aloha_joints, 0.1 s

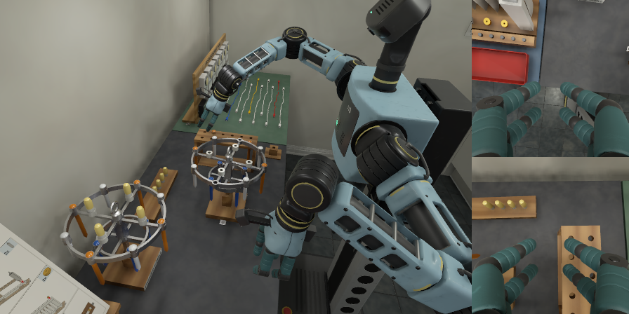R joints 107 43 -117 98 -101 59 -31, 585 -196 247, 42 1 -91, 0 -100 -1, 33, tips 19 -24 131, 19 24 131, -19 24 131, -19 -24 131. L joints 120 116 -93 132 -87 105 -68, 300 440 351, 20 1 -98, 10 -100 1, 23, tips 18 19 131, 19 -19 131, -19 -19 131, -19 20 131. Torso joints 750. Base. Camera 328 766 854, 10 -78 -61, -99 -17 4
[2.087, 2.030, -1.617, 2.312, -1.522, 1.841, -1.182, 0.20, 0.018, 0.019, 0.131, 0.019, -0.019, 0.131, -0.019, -0.019, 0.131, -0.019, 0.020, 0.131, 1.860, 0.756, -2.034, 1.705, -1.771, 1.028, -0.538, 0.29, 0.019, -0.024, 0.131, 0.019, 0.024, 0.131, -0.019, 0.024, 0.131, -0.019, -0.024, 0.131, 0.750, 0.000, 0.000, 0.000]

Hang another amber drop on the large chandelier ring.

[2.087, 2.029, -1.617, 2.312, -1.523, 1.842, -1.181, 0.21, 0.018, 0.020, 0.131, 0.019, -0.019, 0.131, -0.019, -0.020, 0.130, -0.019, 0.020, 0.131, 1.821, 0.888, -2.081, 1.679, -1.791, 0.943, -0.675, 0.30, 0.019, -0.024, 0.131, 0.019, 0.025, 0.131, -0.019, 0.023, 0.131, -0.019, -0.024, 0.131, 0.750, 0.000, 0.000, 0.000]
